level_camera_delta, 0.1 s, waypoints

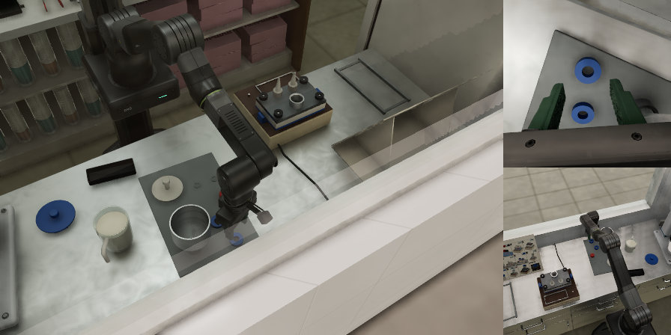R -6 1018 577, 0 100 0, -57 0 -82, 50. Base. Camera 1099, 3 80 60, 100 -3 0

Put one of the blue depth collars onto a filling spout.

R501532499 B500500500
